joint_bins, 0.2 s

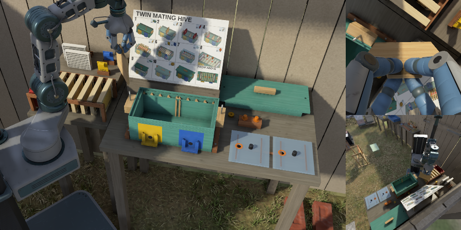R joints -45 46 0 87 5 92 -35, 499 107 316, 0 0 -100, 87 49 0, 11, tips 0 -15 156, 15 0 156, 0 16 156, -16 0 156. Torso joints 575. Base. Camera -160 -1023 1223, 45 54 -70, 78 -62 2

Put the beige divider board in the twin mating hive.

145 133 134 123 133 127 123 0 128 128 128 128 128 128 128 128 128 128 128 128 128 128 128 128
